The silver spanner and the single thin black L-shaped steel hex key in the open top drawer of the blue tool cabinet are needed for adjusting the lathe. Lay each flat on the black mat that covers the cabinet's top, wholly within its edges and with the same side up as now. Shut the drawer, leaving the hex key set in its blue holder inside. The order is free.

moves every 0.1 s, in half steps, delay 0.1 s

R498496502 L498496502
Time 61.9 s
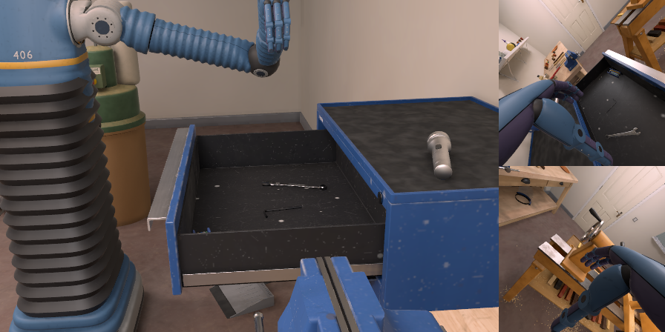C521 R341541441500600500506500400116t515473639i523611642m506611642r489611637e232513525 L511537551500600500494500600116t515527639i523389642m506389642r489389637e506561668

hold
Lr500512501
R497496504 Lr499550491
Li501500500r500573464
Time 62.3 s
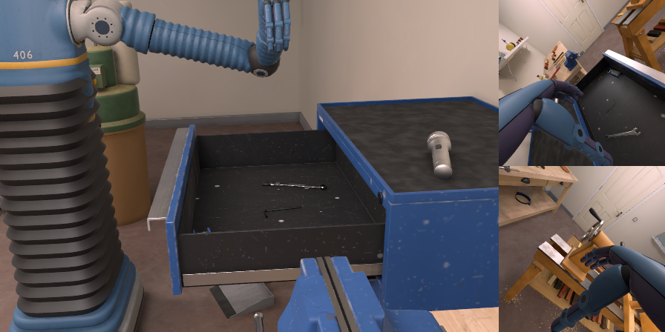C521 R341541441500600500506500400116t515473639i523611642m506611642r489611637e233512525 L511537550500600501494499600116t515527639i523389642m506389642r489407638e506561668

Lr502562437
Lr502530444
hold
Lr501500491
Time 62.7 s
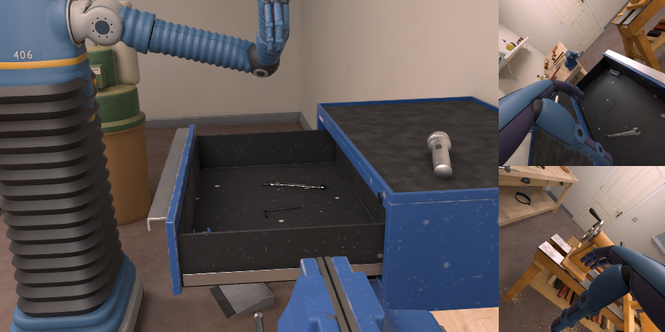C521 R341541441500600500506500400116t515473639i523611642m506611642r489611637e232512525 L511537551500600500494500600116t515527639i524389642m506389642r491469573e506561668

hold
L496506497t500497501i500504500m500504500
L498520489t500493502i500507500m500507500
L497540481t500490502i500510500m500510500
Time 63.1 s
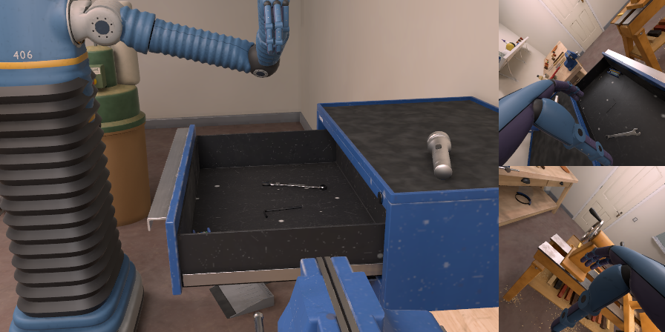C521 R341541441500600500506500400116t515473639i523611642m506611642r489611637e232512525 L511540549500600501494499600116t515525639i524393642m506393642r491468571e506562668

L498556473t500489502i500510500m500511500
L497566469502502500500t500490503i500511500m500511500
L497568467t500490502i500511500m500511500
L498566465t500489501i500511500m500511500
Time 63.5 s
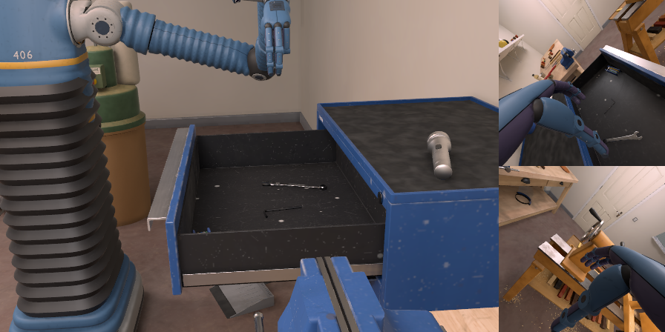C521 R341541441500600500506500400116t515473639i523611642m506611642r489611637e233512525 L511553543499600502495498600089t515511644i524407642m506407642r491468571e505564668

L497566467500500500500t500489499i500511500m500511500e500498502
L497566467i500511500m500511500
L497566467500500498500i500511500m500511500
L499568467i500511500m500511500
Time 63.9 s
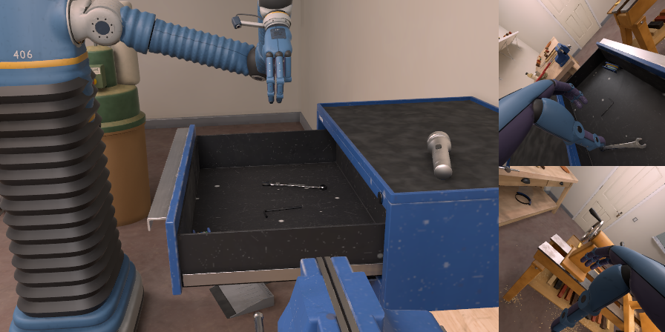C521 R341541441500600500506500400116t515473639i523611642m506611642r489611637e232512525 L511566536499600503495497600070t515504646i524419642m506419642r491468571e505564669

L499566467502502500500t500495498i500511500m500511500
L497566467t500495500i500511500m500511500
L497564467t500493501i500511500m500511500
L497566467t500491501i500505500m500505500e506484487
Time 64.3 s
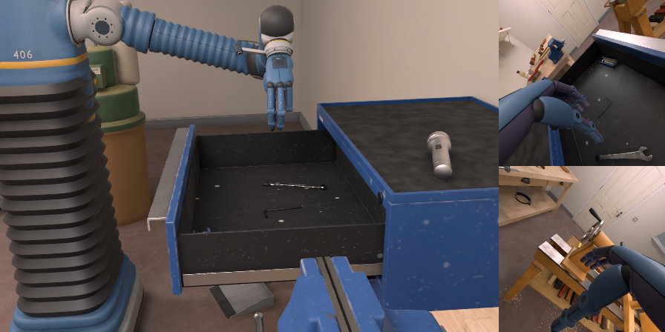C521 R341541441500600500506500400116t515473639i523611642m506611642r489611637e232512525 L511582529499600505496495600049t515497643i524433642m506433642r491468571e505563667

L497566467500500498500t500490501i500505500m500505500e507480483
L499568467t500489501i500504500m501504500e506480477
L497564467500500500500t500489501
L499566469i500501500m500501500
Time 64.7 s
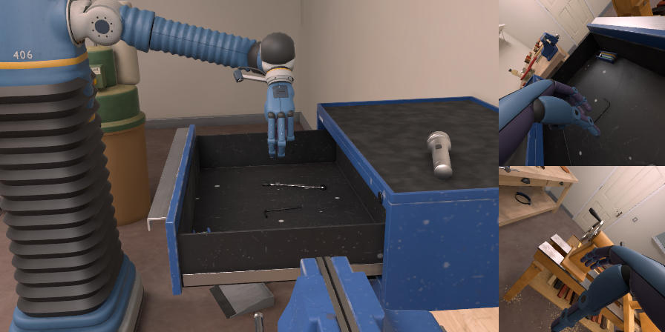C521 R341541441500600500506500400116t515473639i523611642m506611642r489611637e232512525 L511599520500600506496494600028t515484645i524441642m507441642r491468571e507558662

L499566467500502500500t500494501i499504499m500504499r500500499
L497562467t500501500i499500500m499500500r500500499
L497558471t500498499r500501500
L498550475500500500500i500498500m500498500r500500501
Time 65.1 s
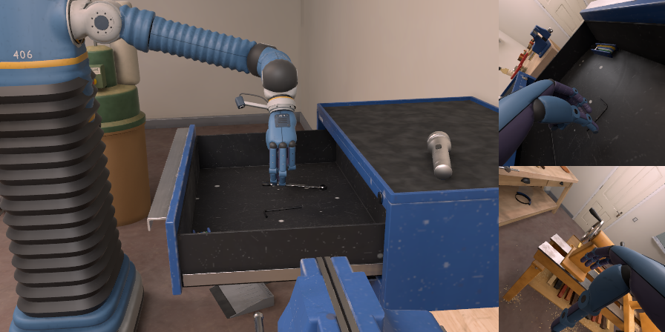C521 R342541441500600500506500400116t515473639i523611642m506611642r489611637e232512525 L512611514500600507497493600022t515480645i523442642m506442642r491468570e506560657

L497538481t500497499
L498520489t500494500i500503499m500503499r500499499
Lt499499500i501500500m500500501r500500499
hold
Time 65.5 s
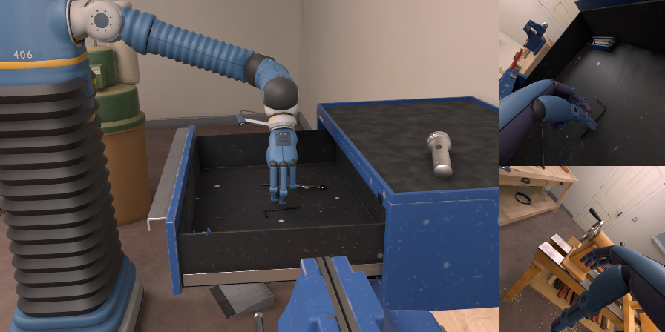C521 R341541441500600500506500400116t515473639i523611642m506611642r489611637e232512525 L512619510499600507497493600018t515475644i524442642m506442642r491468570e504568652

Lm500498501r500500501
Lt500501500
L498496502
hold
L497494504
L497492506
hold
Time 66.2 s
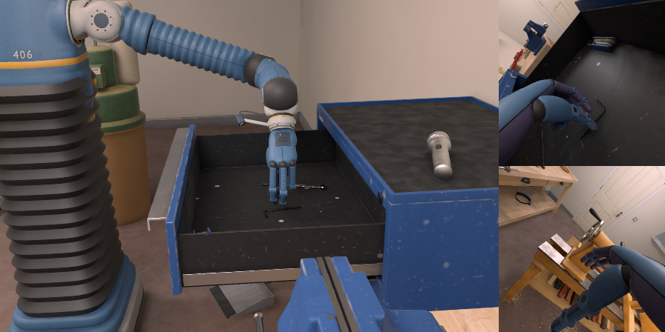C521 R341541441500600500506500400116t515473639i523611642m506611642r489611637e232512525 L511619510499600507497493600020t515476644i524441642m506441643r491468571e504567653

hold
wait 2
L497500504
L497506504
L499508504500502500500
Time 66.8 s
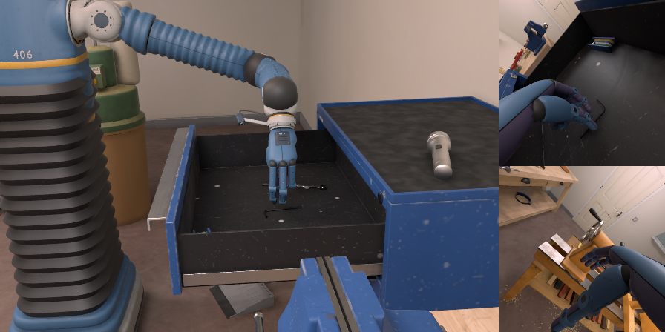C521 R341541441500600500506500400116t515473639i523611642m506611642r489611637e232512525 L511619511499600507497493600020t515476644i524441642m506441643r491468571e504567653

L500508502
L498508502
L497508504
L497506504
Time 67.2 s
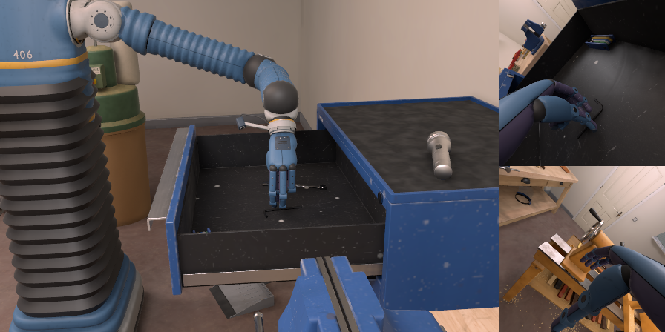C521 R341541441500600500506500400116t515473639i523611642m506611642r489611637e232512525 L511622511499600507498493600020t515476644i524441642m506441643r491468571e504569653

L500504502
L500504502
L498504502
L497506504
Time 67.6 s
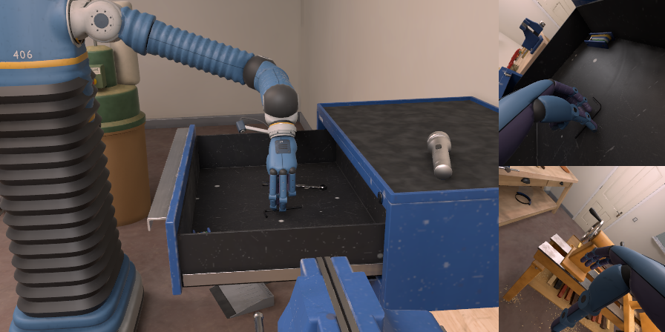C521 R341541441500600500506500400116t515473639i523611642m506611642r489611637e232512525 L511624511499600507498493600020t515476644i524441642m506441643r491468571e503570653

L497506504
L498496502
hold
hold
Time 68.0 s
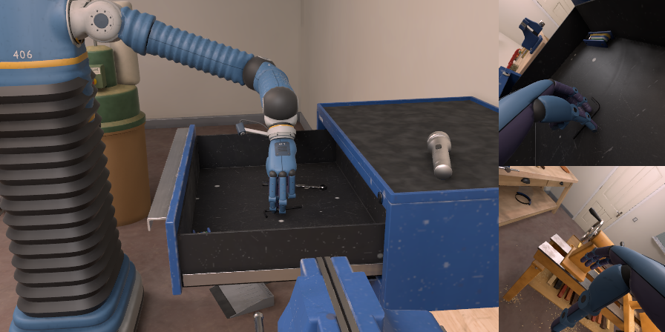C521 R341541441500600500506500400116t515473639i523611642m506611642r489611637e232512525 L511625511499600507498493600020t515476644i524441642m506441642r491468571e503570653

L499496504
hold
Li499500501m501500500
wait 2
L500502502m500501500
L500504502t500496500i500504500m499504500
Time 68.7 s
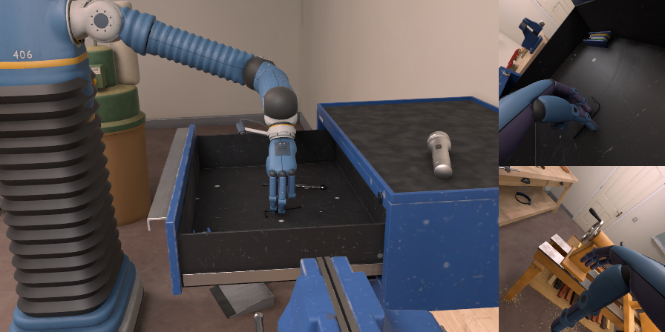C521 R341541441500600500506500400116t515473639i523611642m506611642r489611637e232512525 L511625511499600507498493600019t515476644i523442642m507441642r491468571e503570653

Lt500495500i501505500m499506500
hold
Lt500496500i500505500m500505500
Lt500496500i500504501m500505500
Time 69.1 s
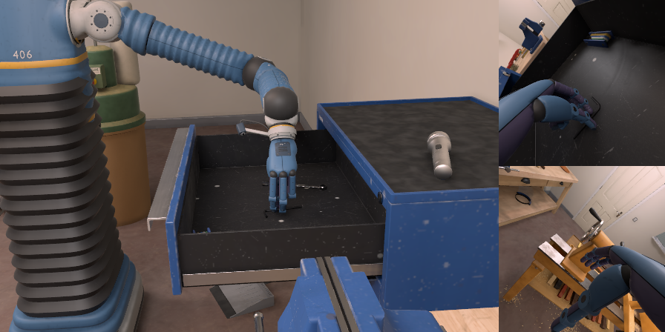C521 R341541441500600500506500400116t515473639i523611642m506611642r489611637e233512525 L512625510499600506498494600010t515472644i524447642m506447642r491468571e503571653

Li500504501m500505500
Lt500496499i500505500m500505499
Lt500496499i500505500m500504500
Lt500496499
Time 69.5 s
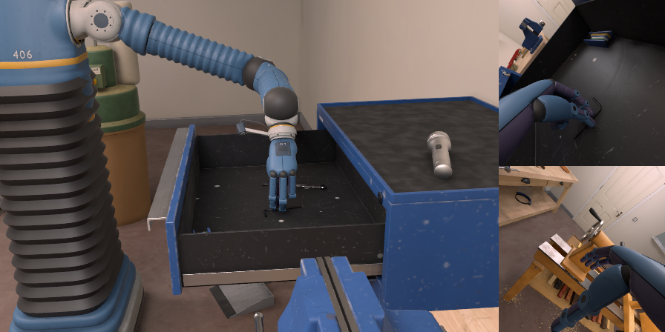C521 R341541441500600500506500400116t515473639i523611642m506611642r489611637e233512525 L512625510499600506498494600001t515469644i524452642m506453642r491468571e503571653

Lt500498500i499500499m500501499r500500499
Lt501494500i499502499m500502498r500500497
Lr500500496
Lt501493500m500503499r500500496
